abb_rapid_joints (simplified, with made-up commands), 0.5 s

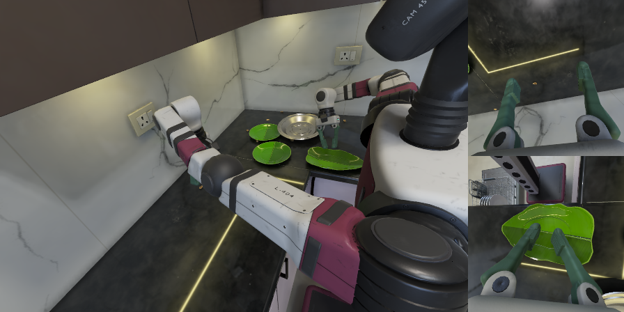R joints -25 85 76 -67 91 -101, 210 -466 92, -23 47 -86, 92 -19 -35, 21. L joints 87 -2 31 -164 111 -154, 545 -33 225, 0 0 -100, 0 100 0, 100. Torso joints 793. Camera 163 363 642, 45 -68 -58, -88 -45 -15
T_ROB_R: MoveAbsJ [-25.1,85.3,76.2,-67.0,90.7,-101.1], v10, fine, tool0;
T_ROB_R: g_MoveTo 21.4;
T_ROB_L: MoveAbsJ [87.1,-2.1,30.9,-163.6,111.5,-153.9], v10, fine, tool0;
T_ROB_L: g_MoveTo 100.0;
Set_torso [793.5];

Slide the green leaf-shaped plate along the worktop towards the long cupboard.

T_ROB_R: MoveAbsJ [-30.5,81.8,60.0,-56.2,92.0,-80.3], v150, fine, tool0;
T_ROB_L: MoveAbsJ [87.0,-2.1,31.0,-163.6,111.6,-153.9], v10, fine, tool0;
